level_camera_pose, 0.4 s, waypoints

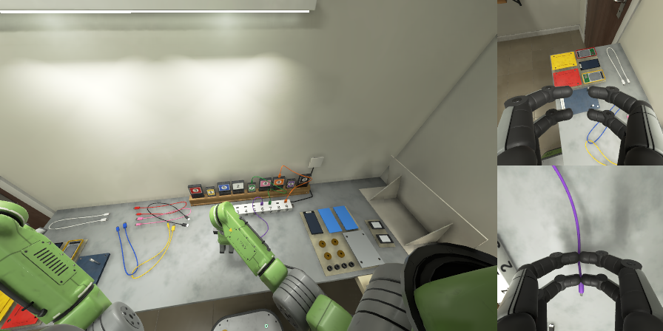R -87 768 296, 0 100 2, -4 2 -100, 0, tips 18 -7 131, 18 6 131, -18 8 130, -18 -7 131. L -630 479 155, -64 77 7, 12 0 99, 20, tips 19 18 131, 18 -18 131, -18 -18 130, -18 18 130. Base. Camera 808, 0 69 72, 100 0 0
R478692324500600502496502400000t500500500i500500500m500500500r500500500 L342620289436577507512500599020t500500500i500500500m500500500r500500500 B500500500

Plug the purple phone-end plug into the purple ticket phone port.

R486675331503593536515535408000t500504498i500494497m500495497r500505497
